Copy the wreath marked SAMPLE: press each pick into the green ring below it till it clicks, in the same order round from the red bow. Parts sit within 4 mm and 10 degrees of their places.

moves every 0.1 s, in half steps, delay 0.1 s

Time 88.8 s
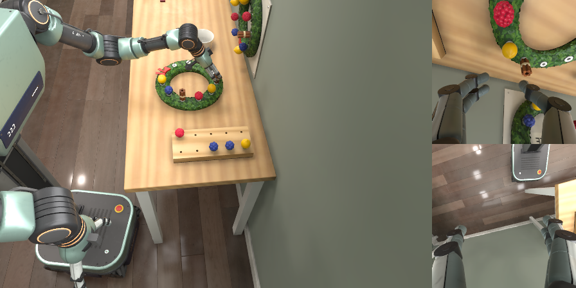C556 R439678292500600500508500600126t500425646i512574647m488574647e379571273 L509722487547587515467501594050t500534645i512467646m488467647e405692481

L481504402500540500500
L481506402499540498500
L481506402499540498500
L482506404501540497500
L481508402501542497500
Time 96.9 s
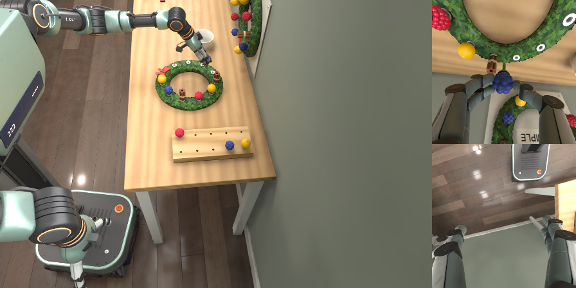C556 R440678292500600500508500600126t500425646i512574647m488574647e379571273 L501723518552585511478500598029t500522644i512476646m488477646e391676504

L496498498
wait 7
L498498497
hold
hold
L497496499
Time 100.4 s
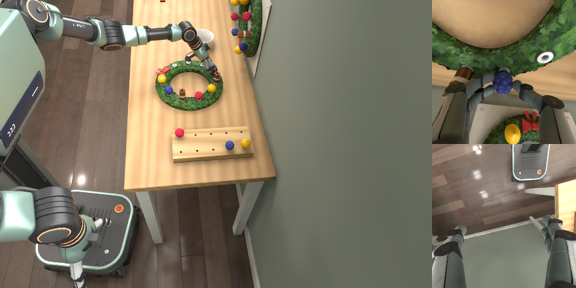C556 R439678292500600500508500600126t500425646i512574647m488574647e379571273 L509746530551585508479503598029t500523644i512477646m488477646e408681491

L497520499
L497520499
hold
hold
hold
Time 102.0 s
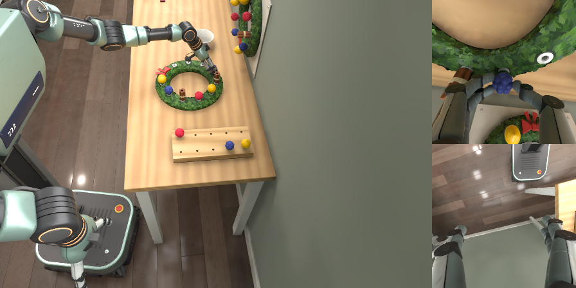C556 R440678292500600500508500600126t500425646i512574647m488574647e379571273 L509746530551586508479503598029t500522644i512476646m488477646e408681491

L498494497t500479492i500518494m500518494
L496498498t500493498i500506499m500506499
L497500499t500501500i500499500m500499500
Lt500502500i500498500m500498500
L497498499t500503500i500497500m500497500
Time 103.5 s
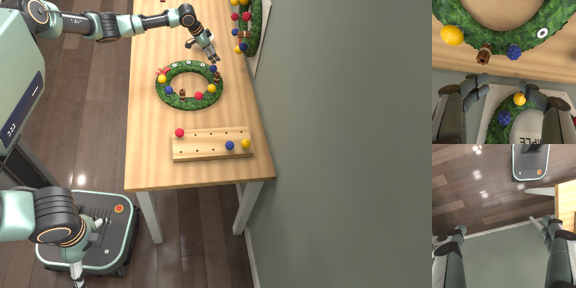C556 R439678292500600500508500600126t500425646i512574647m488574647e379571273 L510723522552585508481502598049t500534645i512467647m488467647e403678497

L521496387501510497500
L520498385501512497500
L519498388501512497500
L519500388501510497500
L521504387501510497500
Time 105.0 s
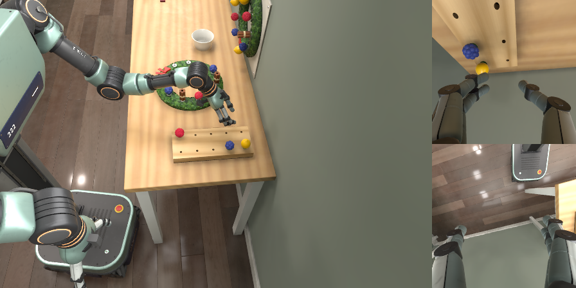C556 R440678292500600500508500600126t500425646i512574647m488574647e379571273 L528727435558581494510500599049t500534645i512467647m488467647e416698444

L510508444500502500500
L504504463500502500500
L501502481
hold
hold
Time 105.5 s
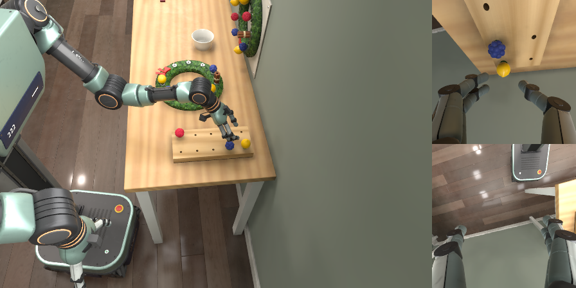C556 R440678291500600500508500600126t500425646i512574647m488574647e379571273 L530730421558581493512500599049t500534645i512467647m488467647e418696433

hold
hold
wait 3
L498498504
hold
hold
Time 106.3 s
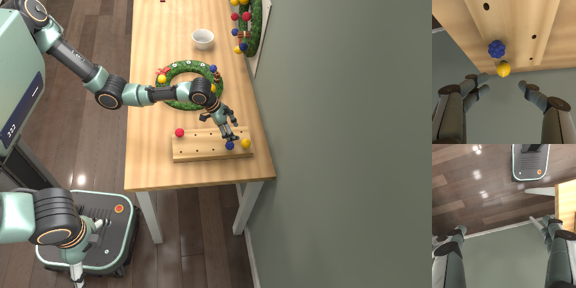C556 R440678292500600500508500600126t500425646i512574647m488574647e379571272 L530730421558581493512500599049t500534645i512467647m488467647e418696433

hold
L496498516500498500500
L492496530500496500500
L489496541501492502500
L489498545499492503500
L489500541498492501500
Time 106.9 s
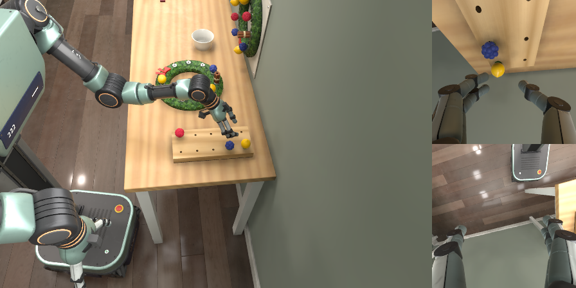C556 R440678292500600500508500600126t500425646i512574647m488574647e379571272 L529729426558581495509500600049t500534645i512467647m488467647e417697436

L492502530
L496500516500498500500
hold
hold
hold
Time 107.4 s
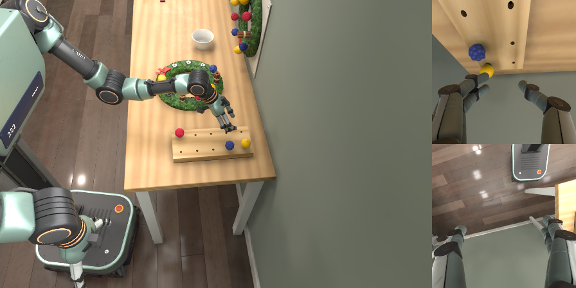C556 R439678292500600500508500600126t500425646i512574647m488574647e379571272 L528730433558582497506500600049t500534645i512467647m488467647e416698440

B500501499
B499504490
B498509475
L497498502 B497513465
B497513468
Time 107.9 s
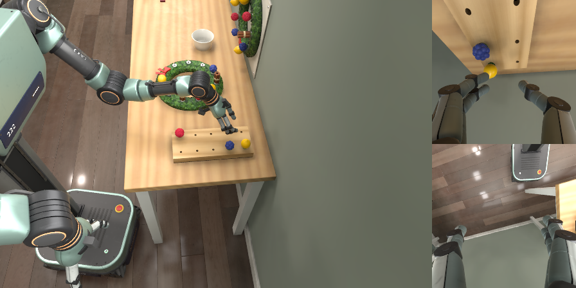C556 R435678290500600500513500599126t500425646i512574647m488574647e372571274 L530730427557582494510500599049t500534645i512467647m488467647e419698439

B498507483
hold
hold
hold
hold
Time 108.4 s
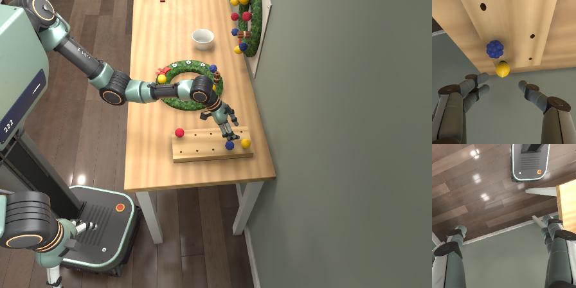C556 R431678289500600500517500599126t500425646i512574647m488574647e369571275 L531730422557582492514500599049t500534645i512467647m488467647e420698439

hold
hold
hold
hold
hold
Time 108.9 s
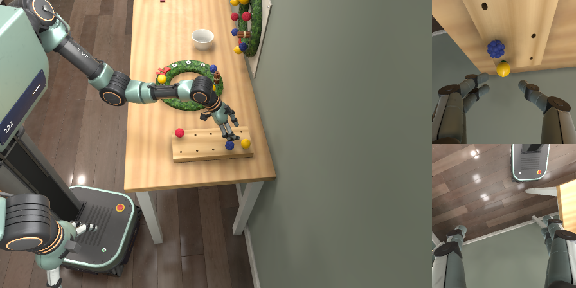C556 R430678289500600500517500599126t500425646i512574647m488574647e368571275 L531730422557582492514500599049t500534645i512467647m488467647e420698439

hold
hold
hold
hold
hold
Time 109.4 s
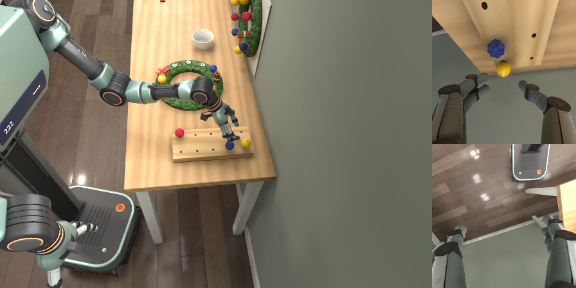C556 R430678289500600500517500599126t500425646i512574647m488574647e368571275 L531730422557582492514500599049t500534645i512467647m488467647e420698439

hold
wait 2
L513504499
L531514498
L547530494
L553542493501500502500
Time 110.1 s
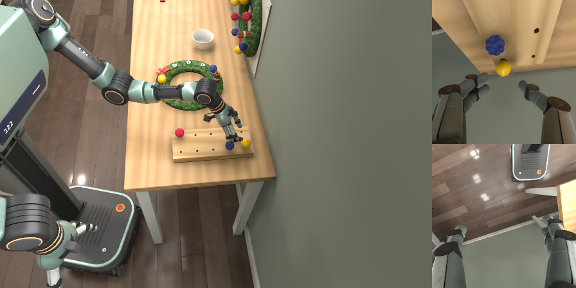C556 R430678289500600500517500599126t500425646i512574647m488574647e368571275 L537733421557582492514500599049t500534645i512467647m488467647e425694438

L541552495
L521554497
L504546500
L498530501
L497516502
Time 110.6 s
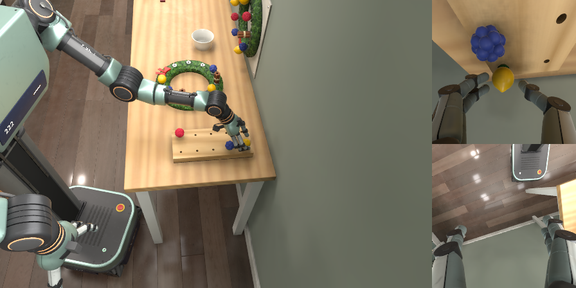C556 R431678289500600500517500599126t500425646i512574647m488574647e368571275 L543745420556582492514500599049t500534645i512467647m488467647e431688436

hold
hold
hold
Lt500495500i500505500m500506500
L498500501
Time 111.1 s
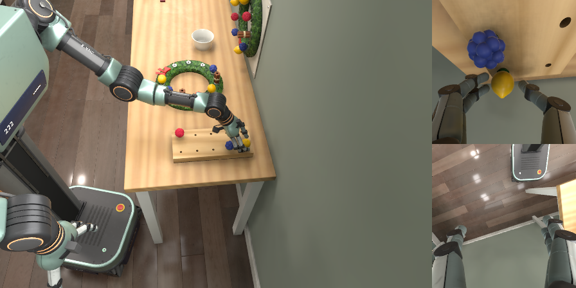C556 R431678289500600500517500599126t500425646i512574647m488574647e368571275 L543746420556582492514500599048t500533645i512468647m488468647e432688436

Lt500495500i500505500m500506500
Lt500495500i500506500m500506500
Lt500495500i500506500m500506500
Lt500495500i500506500m500506500
L497496502t500499500i500506500m500503500
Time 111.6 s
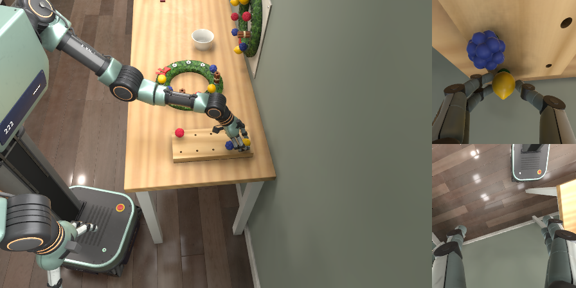C556 R431678289500600500517500599126t500425646i512574647m488574647e368571275 L543747420556582492514500599034t500526646i512475647m488476647e432688436

L497496502t500489496i500508497m500508497
L497488502t500478491i500516494m500516494
L497476502t500469486i500522491m500523491
L497462502t500471487
L498454501t500471487i500522491m500523491
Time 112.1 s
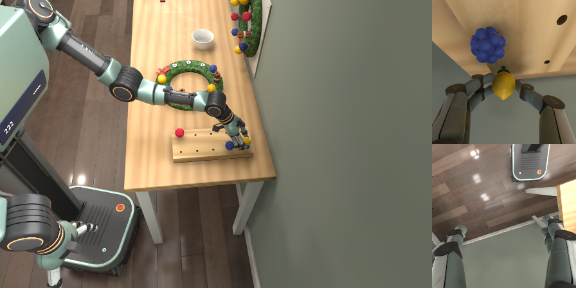C556 R431678289500600500517500599126t500425646i512574647m488574647e368571275 L543744420556582492514500599029t500524645i512477646m488478646e431688436

L498456501
L498466501
L498480501
L499490503
hold
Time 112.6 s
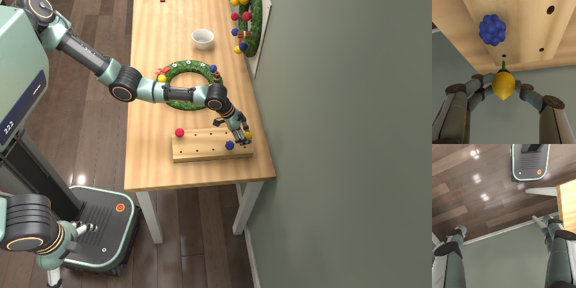C556 R430678289500600500517500599126t500425646i512574647m488574647e368571275 L543736420556582492514500599029t500524645i512477646m488478646e431689436

hold
L498478501
L497456502
L493436511500496500500
L485428527500492500500
L474438556500486500500
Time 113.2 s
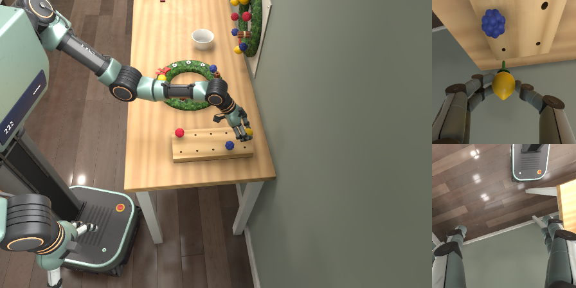C556 R431678289500600500517500599126t500425646i512574647m488574647e368571275 L542726421557582493513500599029t500524645i512477646m488478646e431689438

L464460583500482500500
L459480597500480500500
L456488601500478500500
L458492600500476500500
L456494601500476500500
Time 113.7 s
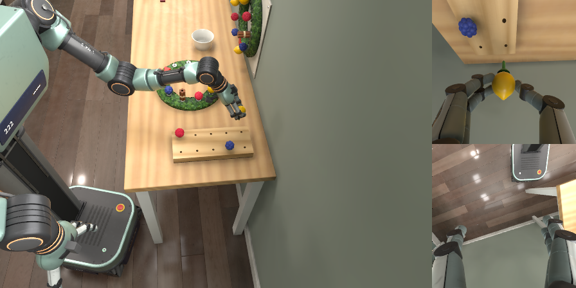C556 R430678289500600500517500599126t500425646i512574647m488574647e368571275 L533719443557582503496500600029t500524645i512477646m488478646e423695453

L456496601500476500500
L457498598500476500500
L458498600500476500500
L458500600500476500500
L454502602500476500500
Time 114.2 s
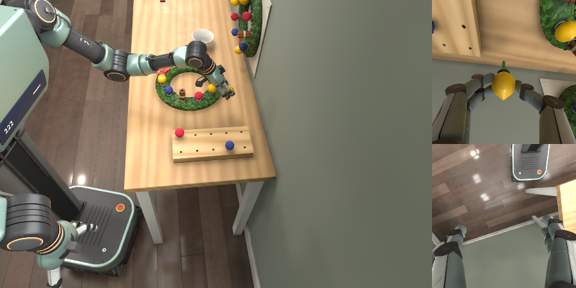C556 R430678289500600500517500599126t500425646i512574647m488574647e368571275 L522718470555582515474500597029t500524645i512477646m488478646e414695473

L454504602500476500500
L458504600500476500500
L458506600501476502500
L457506598501478502500
L457508598500480500500
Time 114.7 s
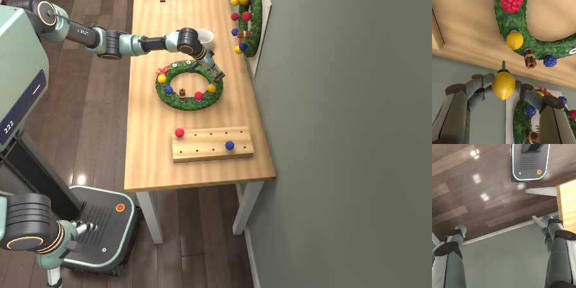C556 R430678289500600500517500599126t500425646i512574647m488574647e368571275 L512720493551582525456500590029t500524645i512477646m488478646e406689490

L462508586500484500500
L465506575500488500500
L474504556
L481502539
L490500519
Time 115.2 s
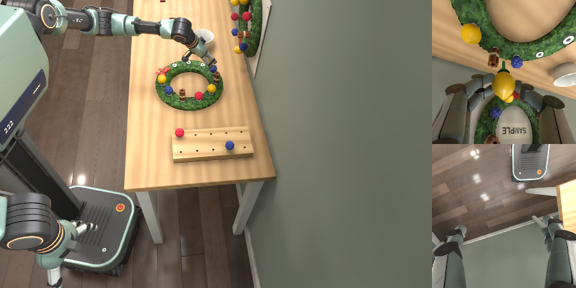C556 R430678289500600500517500599126t500425646i512574647m488574647e369571275 L503722516548582532445500583029t500524645i512477646m488478646e396675507

hold
hold
hold
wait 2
L496498498
hold
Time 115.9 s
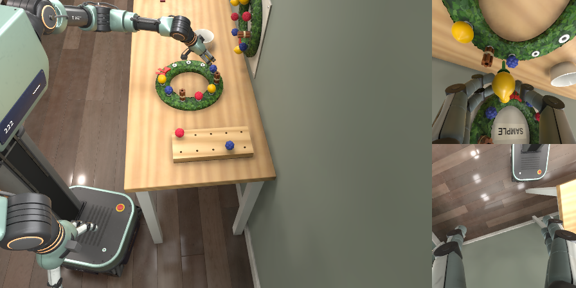C556 R431678289500600500517500599126t500425646i512574647m488574647e369571275 L503722517548582532445500584029t500524645i512477646m488478646e396675508

L496498498
hold
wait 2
B501498505
L497496499 B503495518
B505491531
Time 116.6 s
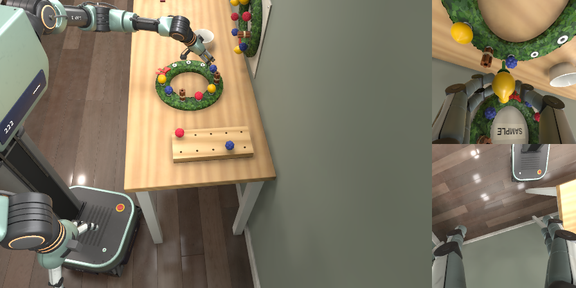C556 R432678290500600500516500599126t500425646i512574647m488574647e369571275 L501722518547582532444500583029t500524645i512477646m488478646e395675508

B505490535
B504492525
hold
hold
hold
